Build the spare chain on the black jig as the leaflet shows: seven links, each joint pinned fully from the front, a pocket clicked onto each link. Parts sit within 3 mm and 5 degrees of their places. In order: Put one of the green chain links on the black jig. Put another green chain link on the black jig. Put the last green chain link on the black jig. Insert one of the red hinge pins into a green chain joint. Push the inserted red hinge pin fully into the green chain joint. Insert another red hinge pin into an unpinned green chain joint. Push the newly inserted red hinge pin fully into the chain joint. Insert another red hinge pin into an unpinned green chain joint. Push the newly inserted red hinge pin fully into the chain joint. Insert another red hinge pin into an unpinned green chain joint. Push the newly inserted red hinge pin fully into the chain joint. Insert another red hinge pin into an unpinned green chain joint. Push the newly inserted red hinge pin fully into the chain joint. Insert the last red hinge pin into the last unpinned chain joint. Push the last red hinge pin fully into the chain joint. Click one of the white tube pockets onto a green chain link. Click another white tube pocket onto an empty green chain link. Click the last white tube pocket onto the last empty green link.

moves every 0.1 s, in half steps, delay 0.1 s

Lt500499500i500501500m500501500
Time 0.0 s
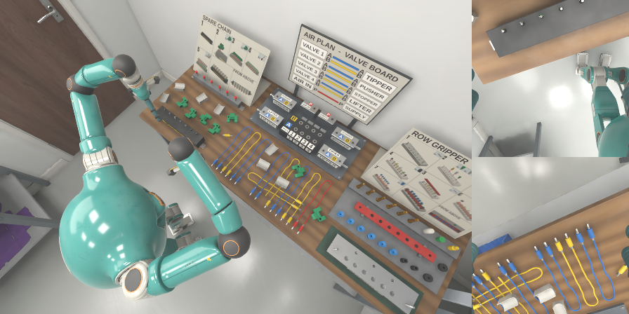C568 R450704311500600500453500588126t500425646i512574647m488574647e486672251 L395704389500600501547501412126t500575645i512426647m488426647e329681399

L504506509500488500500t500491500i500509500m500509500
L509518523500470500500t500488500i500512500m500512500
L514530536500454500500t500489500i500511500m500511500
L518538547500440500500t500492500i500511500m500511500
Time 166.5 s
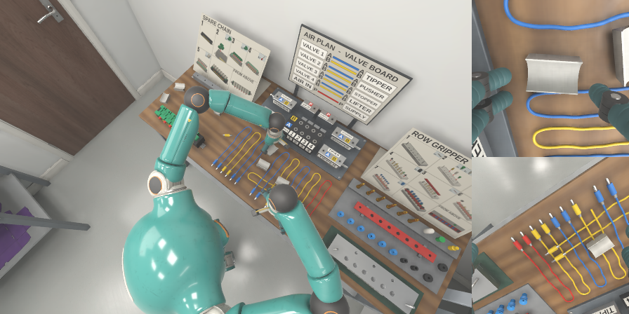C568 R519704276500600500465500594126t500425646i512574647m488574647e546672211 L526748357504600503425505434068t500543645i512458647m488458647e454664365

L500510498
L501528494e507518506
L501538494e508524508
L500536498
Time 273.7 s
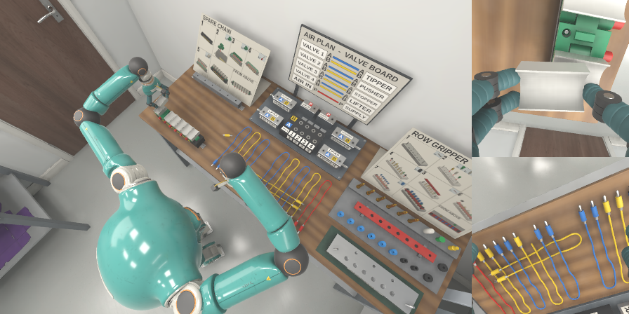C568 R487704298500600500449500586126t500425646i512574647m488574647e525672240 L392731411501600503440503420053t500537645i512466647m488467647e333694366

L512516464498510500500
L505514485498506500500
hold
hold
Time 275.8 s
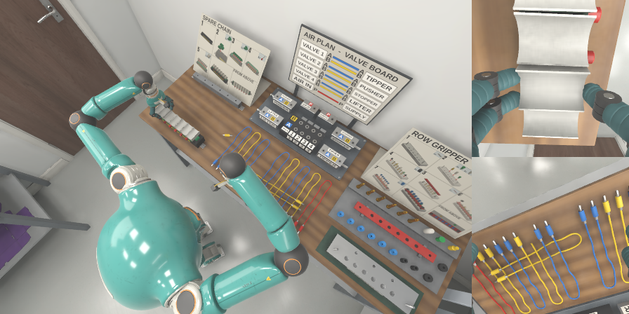C568 R487704298500600500449500586126t500425646i512574647m488574647e525672240 L394740404501600501434502425053t500537645i512466647m488467647e331695364

L500504500
hold
hold
L500506498t500494500i500504500m500504500
L502510498502500502500t500492499i500506499m500506499
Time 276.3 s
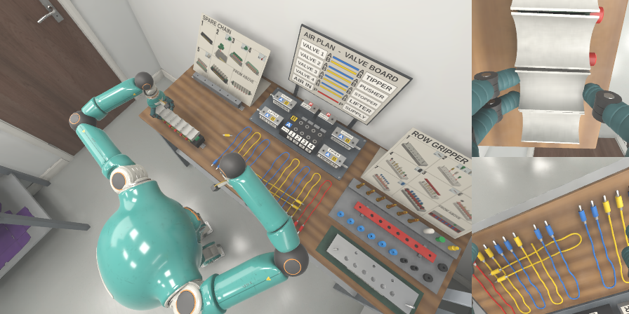C568 R487704298500600500449500586126t500425646i512574647m488574647e525672240 L394741404501600501434502425053t500537645i512467647m488467647e330695364

L500510500t500491499
L500510500m500506499
L500510500
L500508500
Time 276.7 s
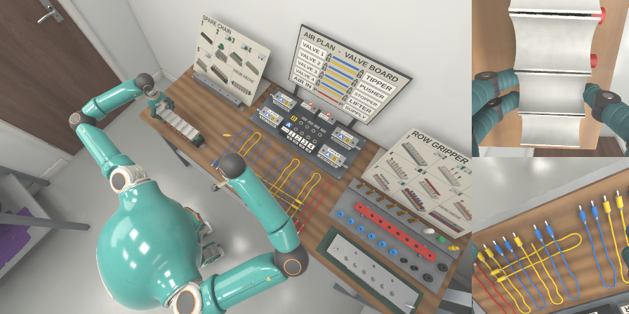C568 R487704298500600500449500586126t500425646i512574647m488574647e525672240 L394742404500600502434502425051t500536645i512467646m488468646e331695364

L500504500
L500500500
L500496500
L500494500
hold
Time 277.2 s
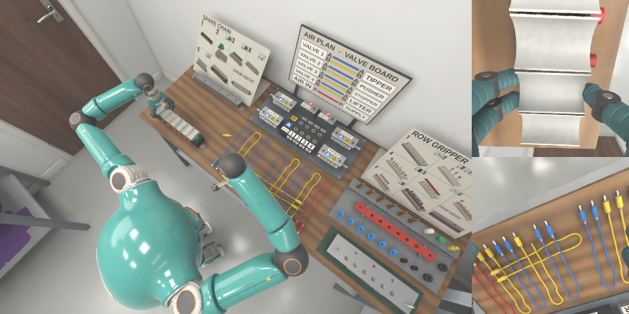C568 R487704298500600500449500586126t500425646i512574647m488574647e525673240 L394741404500600502434501425051t500536645i512467646m488467646e331695365

L500496500
hold
hold
hold
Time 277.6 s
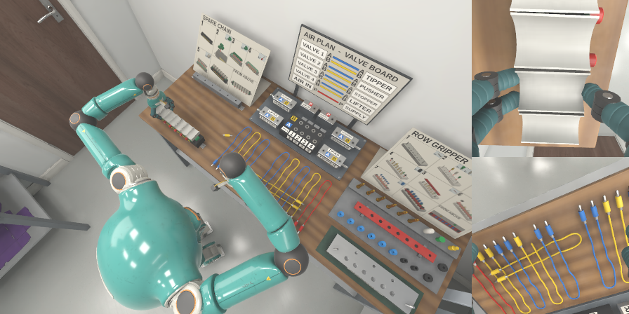C568 R487704298500600500449500586126t500425646i512574647m488574647e525672240 L394741404500600502434502425051t500536646i512467646m488467647e331695365

L500502500t500495499i500504499m500504499
L500504500t500499500i500501500m500501500
Lt500501500i500499500m500499500
Lt500502500i500497500m500497500
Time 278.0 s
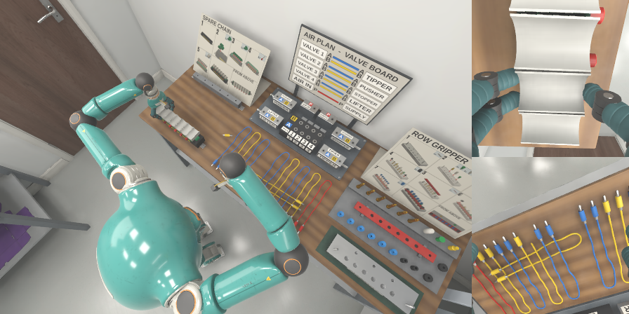C568 R487704298500600500449500586126t500425646i512574647m488574647e525672240 L394741404500600502434502425053t500537646i512466646m488467647e331695365

L500494500t500503500i500496500m500496500
L500488500t500506500i500493500m500493500
Lt500505500
Lt500503500
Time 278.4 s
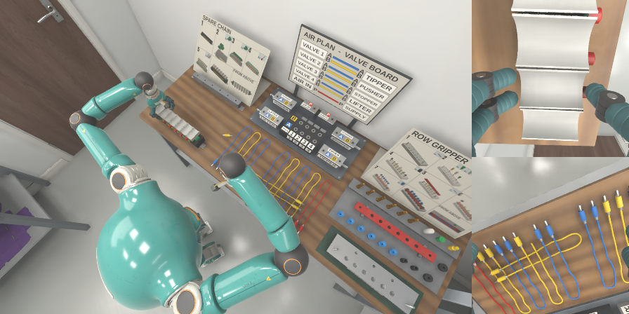C568 R487704298500600500449500586126t500425646i512574647m488574647e525672240 L394740404500600502434502425065t500542646i512460646m488461647e331694365

Lm500498500
hold
L500494500m500499500
L495472495
L489444487
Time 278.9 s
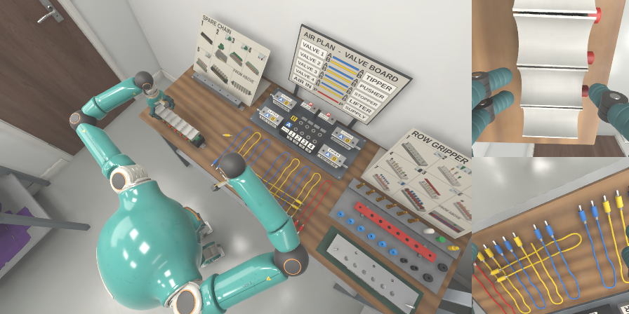C568 R487704298500600500449500586126t500425646i512574647m488574647e525672240 L394737404500600502434502425067t500543646i512459646m488459647e331694365

L481424475e490488490
L474416470e489472485
L476430472e490478488
L482450480e494490492
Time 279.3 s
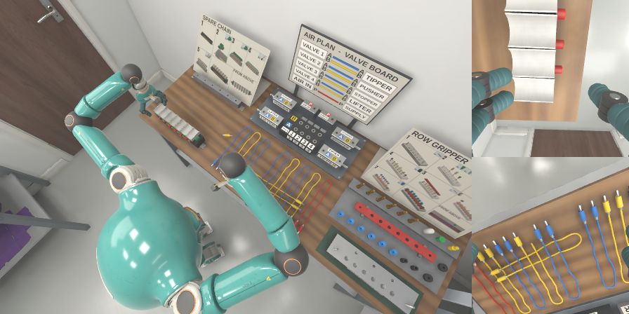C568 R487704298500600500449500586126t500425646i512574647m488574647e525672240 L389720398500600502434502425067t500543646i512459646m488459647e329691362

L492476490
L498494498
hold
L500500500
